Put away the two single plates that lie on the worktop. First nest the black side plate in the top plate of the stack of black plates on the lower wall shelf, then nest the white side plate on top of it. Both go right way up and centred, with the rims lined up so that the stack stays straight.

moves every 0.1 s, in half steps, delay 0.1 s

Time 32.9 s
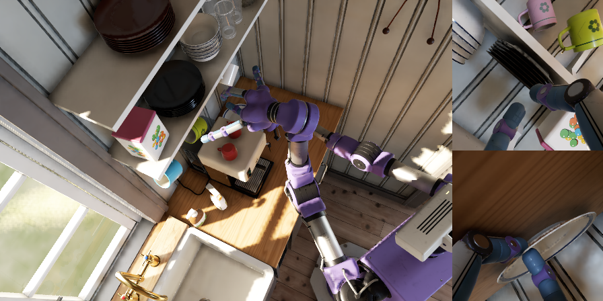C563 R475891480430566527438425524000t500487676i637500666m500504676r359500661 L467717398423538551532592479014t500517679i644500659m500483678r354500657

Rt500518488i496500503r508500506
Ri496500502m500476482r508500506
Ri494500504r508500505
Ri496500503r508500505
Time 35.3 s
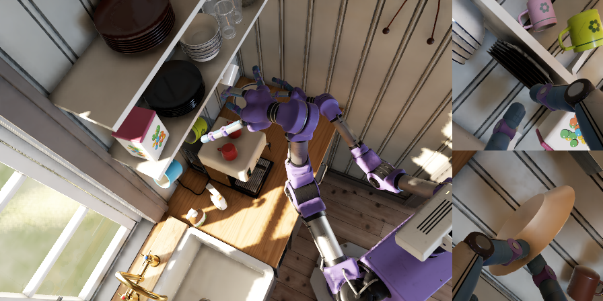C563 R499835478404512527489401503000t500490675i619500676m500507678r384500677 L467717398423538551532592479014t500517679i644500659m500483678r354500657

R551406476501488504500i497500501m501470476 L495504497502504502500
R548406469501488504500 L486516486505516505500
R545410461501488504500 L476528473507530509500
R540412454501488504500 L470536462512540514500
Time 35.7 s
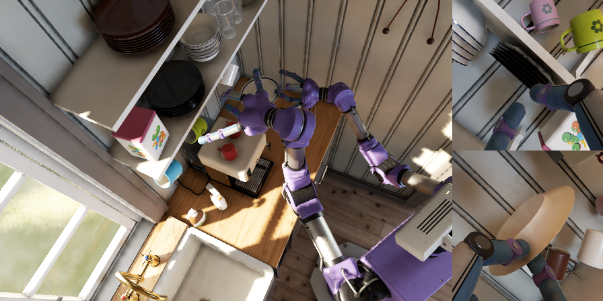C563 R510816472402510519490400502000t500490675i616500677m500507678r384500677 L466719397426535558528594479014t500517679i644500659m500483678r354500657

R533416451501488506500 L477538455519544517500
R526420446501486508500 L499538452523544519500
R522424442501484508500 L521536452525542519500
R518430443501484508500 L539544464522542515500
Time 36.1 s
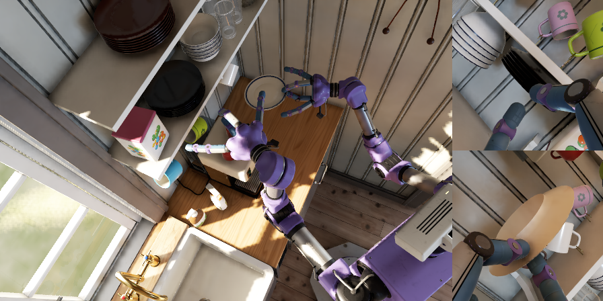C563 R517798460401506511494400501000t500490675i616500677m500507678r384500677 L464727388444516582509599487014t500517679i644500659m500483678r354500657

R512436444499486508500 L545554475520542509500
R506440443499486508500 L546558485517542506500
R501440439499484508500 L543558492513542504500
R499440437499482508500 L536560495511542504500
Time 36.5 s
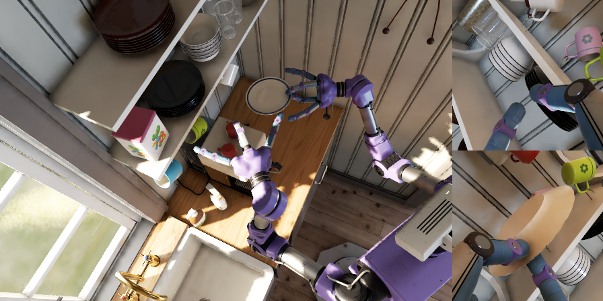C563 R520785447400502500498400500000t500490675i616500677m500507678r384500677 L474737384469500595500600500015t500517678i644500659m500483678r354500657

R495440438499480510500 L530562498508542503500
R491440437500478512500t500514491 L528562498508542501500
R486440435500478512500 L526566498508544501500
R485442438498478510500 L524572498508546499500
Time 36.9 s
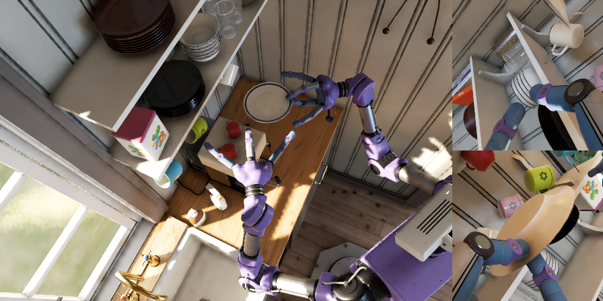C563 R519772433401495486505400501000t500490675i616500677m500507678r384500677 L482750384497494600500600506015t500517679i644500659m500483678r354500657

R484448444498478510500 L518564499508542499500
R486460460499482508500m501469475 L512550500508534499500
R490474475499488506500 L506532501504522499500
R496488488 L502514500502510498500
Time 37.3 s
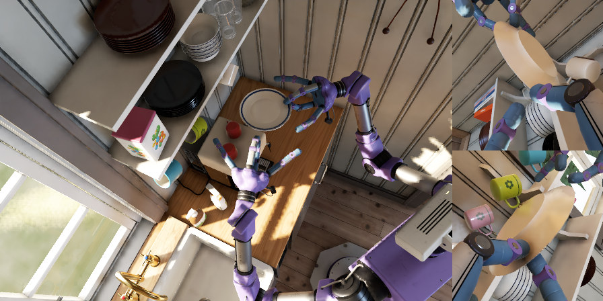C563 R515762422404490472509400503000t500490675i616500677m500507678r384500677 L486762384523488597503599511015t500517679i644500659m500483678r354500657

hold
L500498500500502500500
L498498500
hold
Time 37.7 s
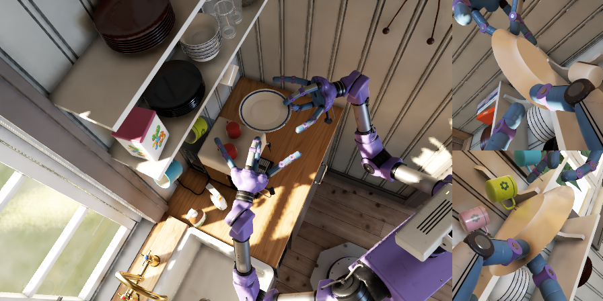C563 R515761421405490471510401503000t500490675i616500677m500507678r384500677 L487763384526488596503599512015t500517679i644500659m500483678r354500657

hold
L501494508494500503500
L502486516486500504500
R500500500499500504500 L503482520482500505500
